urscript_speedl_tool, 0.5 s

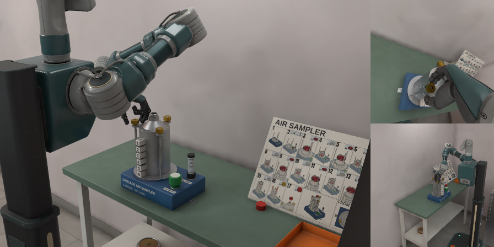R -183 513 1409, -1 100 0, 91 0 41, 38, tips 15 20 124, 23 73 125, 6 73 125, -10 40 66, -22 39 59. Base. Camera 772, 0 35 94, 100 1 0

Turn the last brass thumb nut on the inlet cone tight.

speedl(in_tool([-0.005, 0.001, 0.001, -0.01, 0.00, -1.94]), a=5)
rq_move(153)
set_thumb([0.000, 0.000, 0.000])
set_index([0.000, 0.000, 0.000])
set_middle([0.000, 0.000, 0.000])
set_ring([0.000, 0.000, 0.000])
set_little([0.000, 0.000, 0.000])
set_base([0.000, 0.000, 0.000])
